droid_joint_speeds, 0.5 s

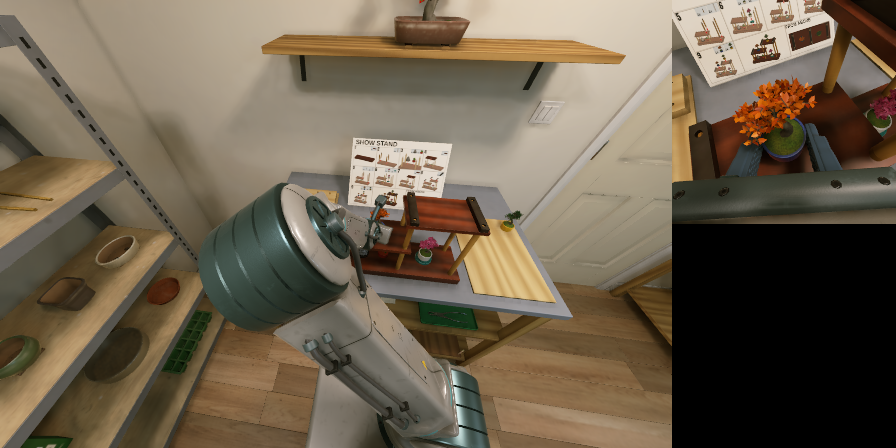R joints 93 -34 110 137 37 -8 13, 514 104 179, 72 -25 -64, -32 -95 0, 45. Torso joints 529. Base. Camera 3 162 721, 68 10 -73, 15 -99 0

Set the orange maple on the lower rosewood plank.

[0.05, -0.01, 0.07, 0.01, 0.00, -0.05, 0.02, 0.62, 0.000, 0.000, 0.000, 0.000]
